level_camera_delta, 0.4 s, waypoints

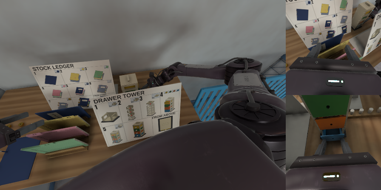R 0 620 441, -75 64 -18, -23 0 97, 46. L -436 401 156, 29 62 73, 93 0 -37, 78. Base. Camera 649, 0 83 56, 100 0 0

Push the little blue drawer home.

R482500495 L500500500 B500500500
